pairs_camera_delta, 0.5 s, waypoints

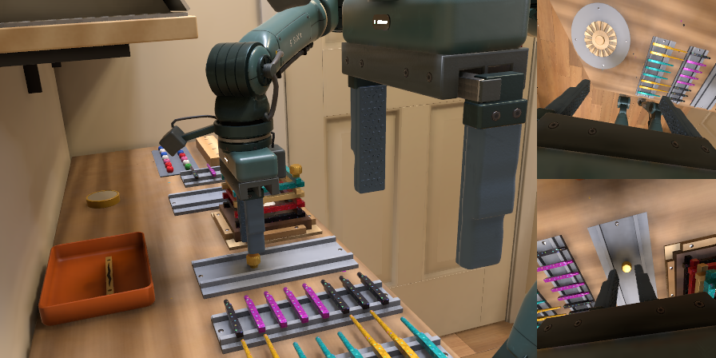R -21 74 664, 6 95 32, -28 -29 91, 27. L 89 14 319, 5 95 32, -28 -29 91, 110. Base. Camera 322, -6 -95 -32

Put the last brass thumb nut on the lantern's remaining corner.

R: position x=+2 y=+22 z=+9 | L: position x=+0 y=+0 z=+0 | base forward=+0 left=+0 turn_left=+0.0
